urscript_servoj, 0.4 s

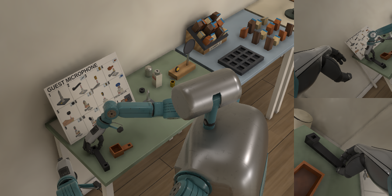R joints 54 16 -41 70 52 -64 -24, 602 -90 14, 0 -1 -100, 62 78 0, 20, tips 15 30 124, 24 65 125, 7 65 124. L joints 42 52 -10 117 82 -66 0, 512 223 273, 21 -39 -90, -73 55 -41, 43, tips 15 -17 124, 24 -76 125, 6 -75 125. Torso joints 269. Base. Camera -40 862 1379, 27 -68 -68, -93 -37 0
servoj([0.9362, 0.2773, -0.7132, 1.2201, 0.9028, -1.1167, -0.4172]) # right
rq_move(202) # right
set_thumb([0.015, 0.030, 0.124]) # right
set_index([0.024, 0.065, 0.125]) # right
set_middle([0.007, 0.065, 0.124]) # right
servoj([0.7279, 0.9055, -0.1772, 2.0366, 1.4278, -1.1562, 0.0011]) # left
rq_move(140) # left
set_thumb([0.015, -0.017, 0.124]) # left
set_index([0.024, -0.076, 0.125]) # left
set_middle([0.006, -0.075, 0.125]) # left
set_torso([0.269])
set_base([0.000, 0.000, 0.0000])

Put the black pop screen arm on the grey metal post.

servoj([0.9601, 0.3089, -0.7041, 1.3126, 0.9411, -1.2052, -0.4096]) # right
rq_move(242) # right
set_thumb([0.019, 0.061, 0.110]) # right
set_index([0.022, 0.049, 0.119]) # right
set_middle([0.006, 0.049, 0.117]) # right
rq_move(139) # left
set_index([0.024, -0.076, 0.126]) # left
set_middle([0.006, -0.076, 0.125]) # left
set_base([0.000, 0.000, -0.0001])
